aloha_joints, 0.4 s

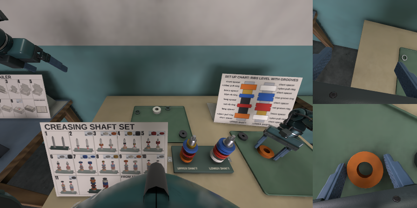R joints 62 74 -86 62 -71 87 -147, 349 -538 843, -27 32 -91, 77 64 0, 65. L joints 129 77 -104 105 -93 77 27, 502 409 1197, 61 0 -79, 0 -100 0, 110. Torso joints 424. Base. Head 0 41. Camera 113 0 1360, 75 0 -66, 0 -100 0
[2.245, 1.349, -1.812, 1.826, -1.627, 1.348, 0.479, 1.00, 1.081, 1.293, -1.501, 1.078, -1.239, 1.511, -2.558, 0.59, 0.424, 0.000, 0.000, 0.000, -0.001, 0.721]

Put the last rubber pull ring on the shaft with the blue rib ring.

[2.245, 1.350, -1.812, 1.826, -1.627, 1.348, 0.479, 1.00, 1.085, 1.294, -1.499, 1.078, -1.241, 1.517, -2.557, 0.42, 0.424, 0.000, 0.000, 0.000, -0.001, 0.721]
